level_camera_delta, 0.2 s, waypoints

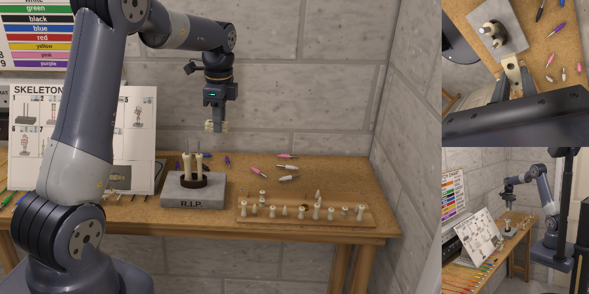R -8 464 916, 0 100 0, 27 0 96, 21. Base. Camera 674, 0 50 87, 100 1 0

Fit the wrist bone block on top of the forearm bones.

R460495511500483501479 B500500500
